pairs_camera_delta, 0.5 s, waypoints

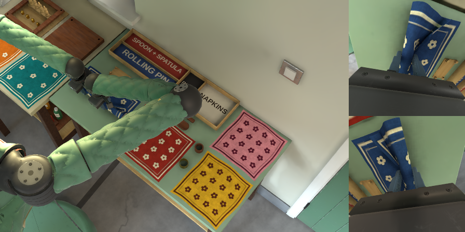R -313 -54 2035, 7 38 92, -64 73 -25, 29. L -409 -124 2073, 8 38 92, 64 -73 25, 29. Base. Camera 1809, 0 -47 -88

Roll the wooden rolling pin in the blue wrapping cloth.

R: position x=+2 y=-10 z=-16 rotation rx=-11.4 ry=-7.9 rz=+4.4 grip=-10 | L: position x=+2 y=-12 z=-15 rotation rx=-11.2 ry=-8.2 rz=+4.5 grip=-10 | base forward=+0 left=+0 turn_left=+0.0
